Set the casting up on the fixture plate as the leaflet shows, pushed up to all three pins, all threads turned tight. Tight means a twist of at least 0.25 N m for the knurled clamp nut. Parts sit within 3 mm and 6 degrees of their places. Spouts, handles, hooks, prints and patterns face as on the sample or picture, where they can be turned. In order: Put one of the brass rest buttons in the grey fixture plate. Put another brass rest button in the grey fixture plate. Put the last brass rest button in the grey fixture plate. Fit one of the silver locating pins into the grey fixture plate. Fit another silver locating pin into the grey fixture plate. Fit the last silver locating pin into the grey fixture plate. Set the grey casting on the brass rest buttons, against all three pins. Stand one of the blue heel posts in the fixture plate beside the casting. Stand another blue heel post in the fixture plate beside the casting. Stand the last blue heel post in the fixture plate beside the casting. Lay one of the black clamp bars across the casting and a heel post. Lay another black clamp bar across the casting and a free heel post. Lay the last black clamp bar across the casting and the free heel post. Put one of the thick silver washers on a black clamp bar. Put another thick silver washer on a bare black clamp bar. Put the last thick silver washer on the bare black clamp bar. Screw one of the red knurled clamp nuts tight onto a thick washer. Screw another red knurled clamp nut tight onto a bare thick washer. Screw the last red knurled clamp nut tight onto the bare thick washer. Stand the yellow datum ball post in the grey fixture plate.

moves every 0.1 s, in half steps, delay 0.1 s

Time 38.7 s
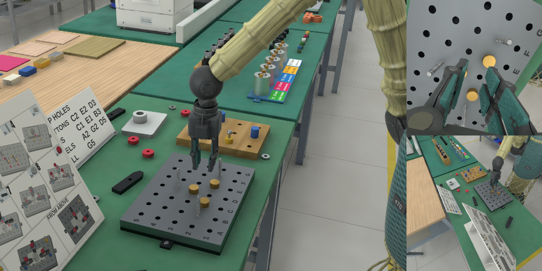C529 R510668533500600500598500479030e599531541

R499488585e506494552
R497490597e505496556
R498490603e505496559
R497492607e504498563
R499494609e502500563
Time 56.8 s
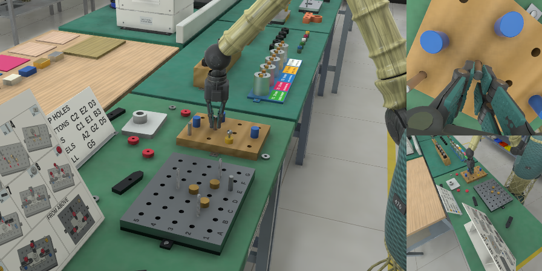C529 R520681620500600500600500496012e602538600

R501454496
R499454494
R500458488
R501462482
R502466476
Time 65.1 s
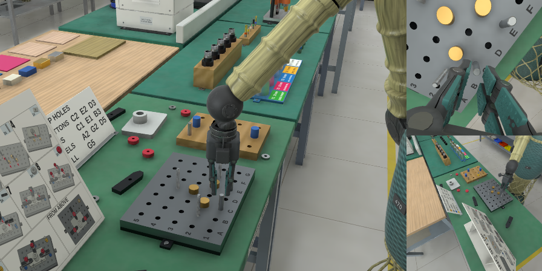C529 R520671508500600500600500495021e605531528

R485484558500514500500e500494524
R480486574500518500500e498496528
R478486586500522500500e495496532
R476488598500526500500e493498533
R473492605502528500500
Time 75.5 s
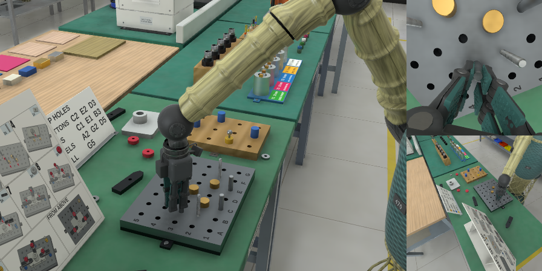C529 R492682502500600500547500412012e583548516

R502516498
R502520498
hold
hold
R502512500500500498510
R502504500500500500509
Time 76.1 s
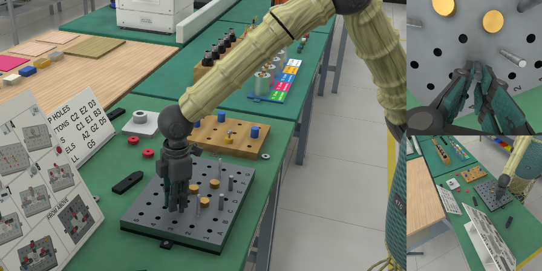C529 R492682502500600500547500412012e583548516

R500500498
hold
R502496500
R500498500
R500492500
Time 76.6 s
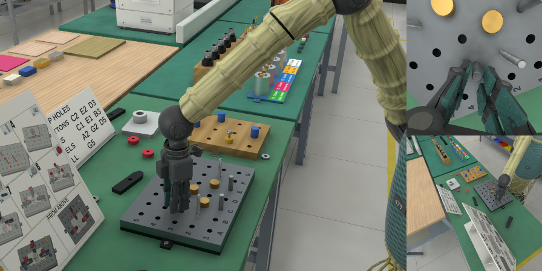C529 R492682502500600500547500412021e583548516

R500480500
R500464500
R500454500
R499456504
R496464510
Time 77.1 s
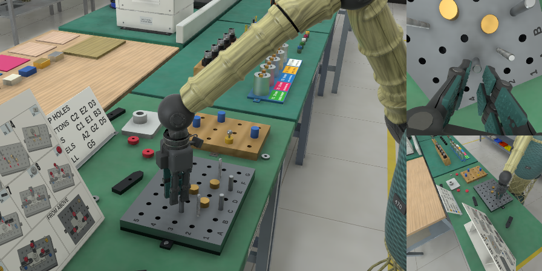C529 R492674502500600500547500412021e587545517

R492474523
R488480535500500498540
R486482548500500498540e496496526
R482486560500500500540e493496531
R480490574500500500523e487496543
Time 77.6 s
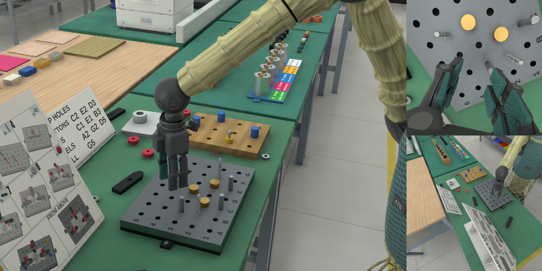C529 R489668511500600500547500412058e588542522

R476492585e482498550
R473496595e479502555
R470498601e476506559
R469500604e476508561
R469502606e476510561
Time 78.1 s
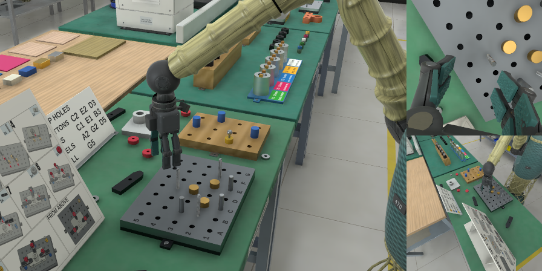C529 R482666536500600500547500412068e583542537

R469504606e474512561
R469504604e474516561
R469504606e474518563
R467504606500500502500e476520563
R467504606e476524561
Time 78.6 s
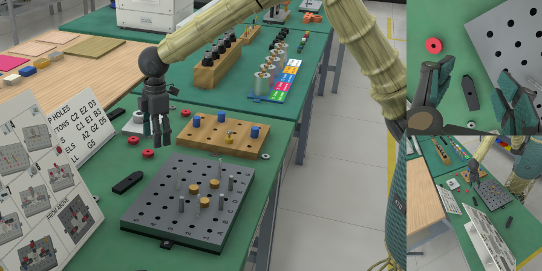C529 R473667566500600500547500412068e576546554

R469506606
R469506606
R469506606
R469506604
R469506604
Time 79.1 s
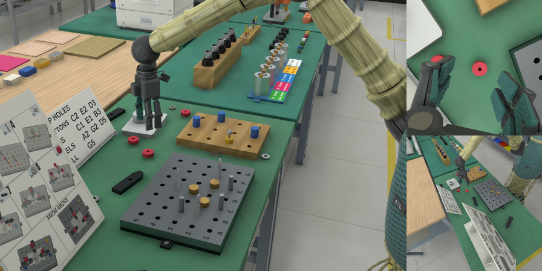C529 R464669595500600500547500412068e569554572

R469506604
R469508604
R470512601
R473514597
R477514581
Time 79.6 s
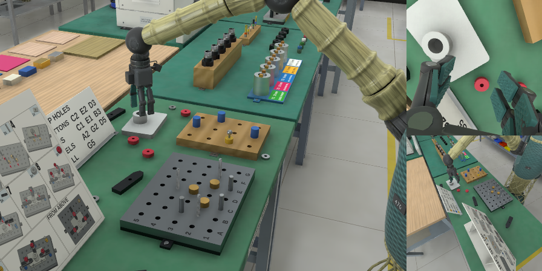C529 R456672624500600500547500412068e563566589

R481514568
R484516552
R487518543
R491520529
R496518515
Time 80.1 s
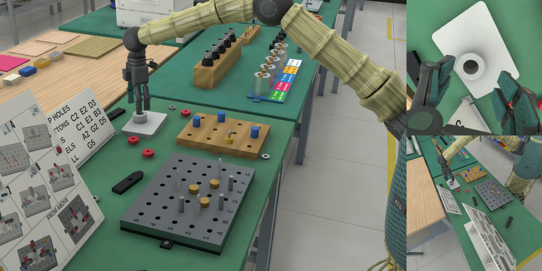C529 R451676640500600500546500411068e558578599

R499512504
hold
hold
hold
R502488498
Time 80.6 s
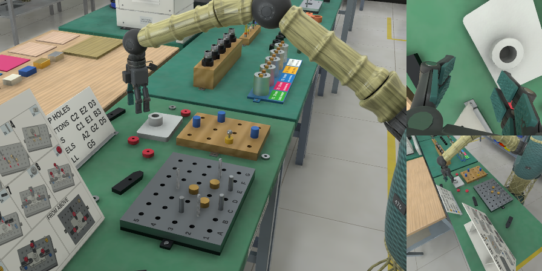C529 R451679642500600500547500412068e557580600

R505478497
R515472494
R526476492
R538486488e524460490
R547498487
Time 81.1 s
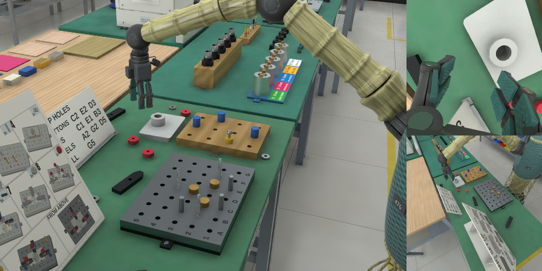C529 R455674641500600500547500411068e560575600

R545508485
R540514488
R528520492
R515520496
R507514497
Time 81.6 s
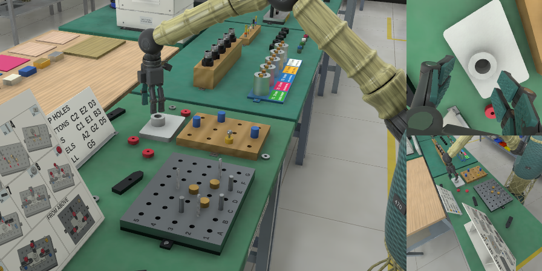C529 R465677638500600500547500412068e566567598

hold
hold
hold
R500490498
R502484498
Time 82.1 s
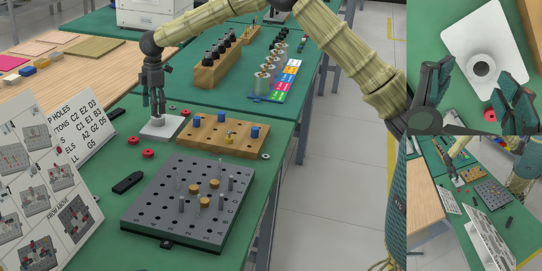C529 R465678638500600500547500412068e566567598

R511486496
R517496495
R513506494
R509514495
R504510499
